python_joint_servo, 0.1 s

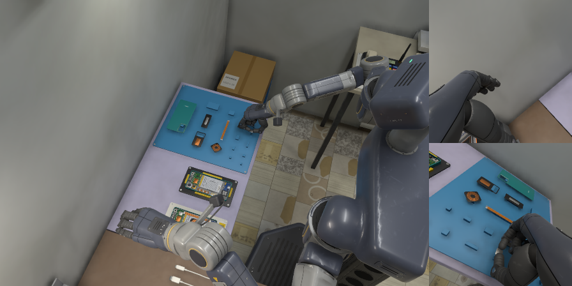R joints 78 64 -112 115 38 -49 45, 429 -199 850, -2 14 -99, 99 17 0, 1, tips 18 34 106, 18 56 108, 6 44 71, -10 41 63, -21 40 57. L joints 92 85 -57 110 82 -73 17, 452 389 1158, 26 0 -97, -97 0 -26, 96, tips 15 12 123, 21 -106 124, 4 -106 125, -12 -107 122, -28 -104 102. Torso joints 585. Base. Camera 195 613 2029, 23 -50 -84, -88 -48 4
right.servo_j([1.357, 1.124, -1.960, 1.999, 0.665, -0.848, 0.791])
right.gripper.move(0.001)
right.move_thumb(0.018, 0.034, 0.106)
right.move_index(0.018, 0.056, 0.108)
right.move_middle(0.006, 0.044, 0.071)
right.move_ring(-0.010, 0.041, 0.063)
right.move_little(-0.021, 0.040, 0.057)
left.servo_j([1.600, 1.489, -0.993, 1.926, 1.427, -1.272, 0.297])
left.gripper.move(0.096)
left.move_thumb(0.015, 0.012, 0.123)
left.move_index(0.021, -0.106, 0.124)
left.move_middle(0.004, -0.106, 0.125)
left.move_ring(-0.012, -0.107, 0.122)
left.move_little(-0.028, -0.104, 0.102)
torso.move(0.585)
base.move(0.000, 0.000, 0.000)

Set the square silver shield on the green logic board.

right.servo_j([1.224, 1.074, -1.903, 1.982, 0.611, -0.935, 0.867])
right.gripper.move(0.000)
right.move_thumb(0.018, 0.036, 0.105)
right.move_index(0.019, 0.055, 0.108)
right.move_middle(0.006, 0.043, 0.071)
right.move_ring(-0.010, 0.041, 0.062)
right.move_little(-0.021, 0.040, 0.056)
left.servo_j([1.599, 1.489, -0.994, 1.924, 1.426, -1.271, 0.297])
